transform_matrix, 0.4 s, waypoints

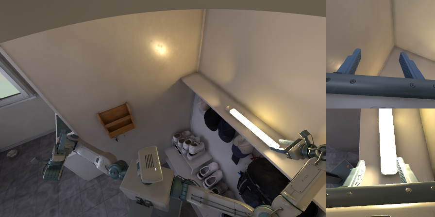R 352 -658 1701, 52 47 -72, 72 -69 7, 62. L 54 423 1829, 77 -7 64, -43 -79 44, 75. Camera -187 -228 2445, 64 24 -73, 29 -96 -6
right matrix: 0.458 0.723 0.517 0.352 0.556 -0.687 0.468 -0.658 0.693 0.073 -0.717 1.701; gripper: 0.062
left matrix: -0.470 -0.434 0.769 0.054 0.616 -0.785 -0.067 0.423 0.633 0.442 0.636 1.829; gripper: 0.075

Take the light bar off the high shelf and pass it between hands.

right matrix: 0.458 0.723 0.517 0.386 0.556 -0.687 0.468 -0.652 0.694 0.073 -0.716 1.671
left matrix: -0.510 -0.609 0.608 0.005 0.677 -0.720 -0.153 0.392 0.530 0.334 0.779 1.890
